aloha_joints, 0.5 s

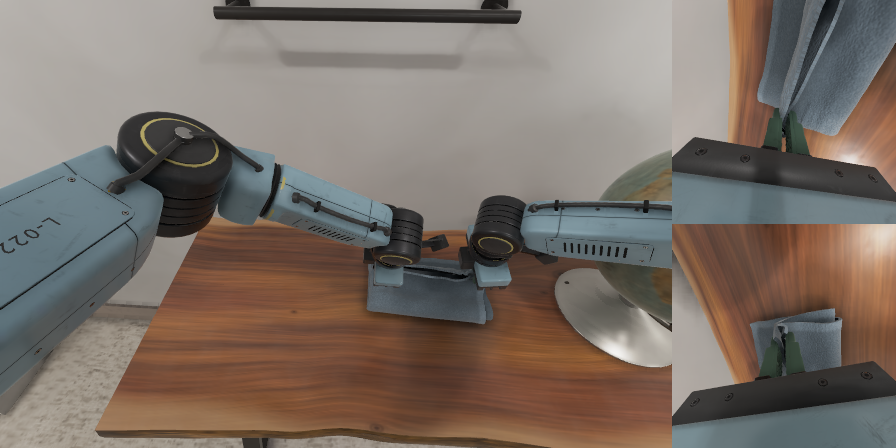R joints 81 42 -110 98 58 -70 -23, 486 -265 835, 25 -22 -94, -97 -4 -25, 7. L joints 85 -5 -120 75 63 -59 5, 497 -67 838, 44 0 -90, -90 2 -44, 7. Torso joints 316. Camera 102 5 1350, 71 5 -71, 7 -100 0
[1.487, -0.093, -2.101, 1.311, 1.099, -1.032, 0.090, 0.06, 1.412, 0.734, -1.928, 1.705, 1.018, -1.220, -0.403, 0.06, 0.316]

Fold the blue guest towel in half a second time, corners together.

[1.380, -0.156, -2.092, 1.030, 1.156, -0.963, -0.089, 0.04, 1.345, 0.585, -1.887, 1.333, 1.198, -1.163, -0.668, 0.04, 0.316]
